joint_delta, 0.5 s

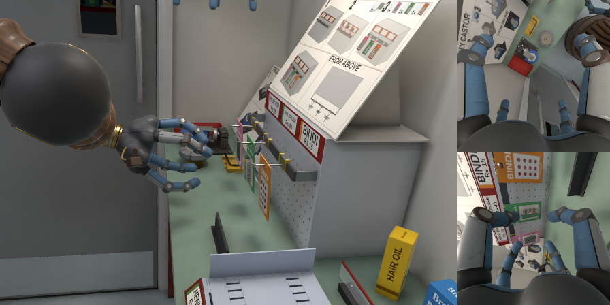R joints 7 68 -122 111 -12 -98 -22, 614 162 141, 93 19 -32, -36 66 -66, 85, tips 0 -52 179, 52 0 179, 0 52 179, -52 0 178. L joints 76 104 -79 95 -76 99 -68, 625 537 477, 0 0 -100, 0 -100 0, 195, tips 0 110 179, 110 0 179, 0 -110 179, -110 0 179. Torso joints 421. Base. Camera 670 -653 492, 2 93 -37, 100 1 6

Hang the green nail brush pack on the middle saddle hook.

done
